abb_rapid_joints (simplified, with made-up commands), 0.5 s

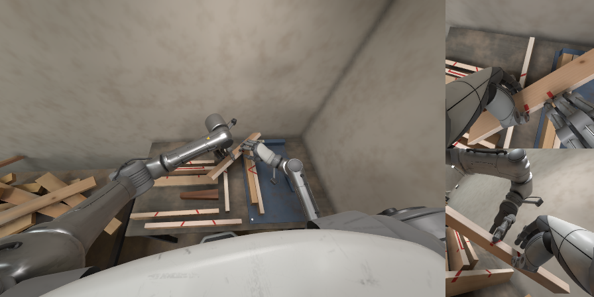R joints -12 15 2 116 84 -45 -62, 519 -196 179, 54 53 -65, 51 42 75, 27, tips 15 29 134, 25 72 135, 6 72 135, -12 74 131. L joints 47 10 -62 91 48 -93 117, 518 -122 156, -46 -47 -75, -60 -46 66, 49, tips 13 -20 134, 25 -84 136, 7 -85 135, -11 -85 131. Torso joints 924. Base. Head -10 54. Camera 126 -15 805, 57 -10 -81, -18 -98 0
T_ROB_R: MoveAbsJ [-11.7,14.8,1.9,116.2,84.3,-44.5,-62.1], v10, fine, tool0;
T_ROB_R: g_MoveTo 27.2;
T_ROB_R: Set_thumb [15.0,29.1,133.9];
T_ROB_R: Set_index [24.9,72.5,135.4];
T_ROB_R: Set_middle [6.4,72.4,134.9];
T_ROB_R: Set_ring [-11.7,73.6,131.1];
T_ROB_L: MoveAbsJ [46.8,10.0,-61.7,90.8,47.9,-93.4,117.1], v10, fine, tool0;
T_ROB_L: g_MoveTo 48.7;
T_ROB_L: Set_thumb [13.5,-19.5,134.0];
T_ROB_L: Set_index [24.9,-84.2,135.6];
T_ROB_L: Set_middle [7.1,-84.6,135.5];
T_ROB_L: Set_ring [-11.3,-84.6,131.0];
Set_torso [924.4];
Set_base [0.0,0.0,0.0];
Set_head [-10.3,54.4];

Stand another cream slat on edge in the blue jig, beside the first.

T_ROB_R: MoveAbsJ [-9.5,13.8,0.5,112.8,83.3,-43.9,-62.4], v50, fine, tool0;
T_ROB_R: g_MoveTo 26.7;
T_ROB_R: Set_thumb [15.4,29.0,133.9];
T_ROB_R: Set_index [24.9,72.1,135.4];
T_ROB_L: MoveAbsJ [46.8,10.0,-61.6,91.0,47.9,-93.4,117.1], v10, fine, tool0;
T_ROB_L: g_MoveTo 34.0;
T_ROB_L: Set_thumb [14.5,-61.5,120.0];
T_ROB_L: Set_index [23.1,-59.4,130.2];
T_ROB_L: Set_middle [6.2,-71.4,132.2];
T_ROB_L: Set_ring [-11.2,-77.9,130.2];
